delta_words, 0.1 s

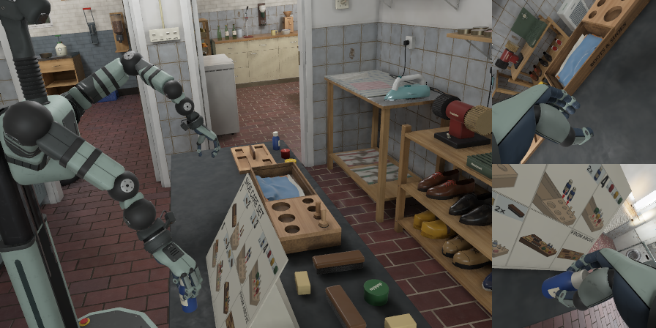R -183 601 727, 0 100 0, 84 0 -55, 29, tips 13 17 104, 18 59 105, 3 59 105, -10 53 102. L -194 546 1423, -21 98 -3, -97 -21 -14, 36, tips 13 -15 105, 18 -63 105, 4 -64 105, -11 -64 102. Base. Camera 728, -3 39 92, 100 8 0

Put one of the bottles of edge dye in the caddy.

R left 3 up 16 away 32 ccw 2 close 15t501517496i499491498m500493498r500500500 L right 0 open 1t500500500i500500500m500500500r500500500
